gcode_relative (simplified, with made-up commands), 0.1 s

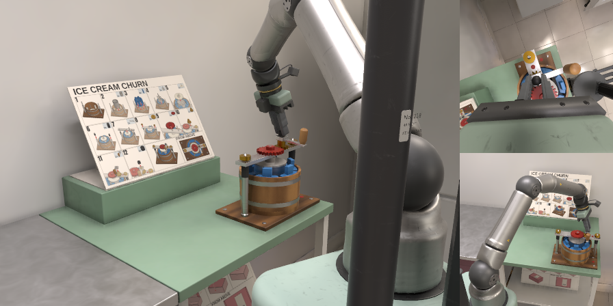R 652 -196 226, 4 -34 -94, -99 -11 0, 19. Base. Camera -409 505 512, 86 -43 -27, -45 -89 -1

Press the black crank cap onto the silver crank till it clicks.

G91 G1 X0.0 Y0.0 Z-2.0 A0.0 B0.0 C0.0 S8.3
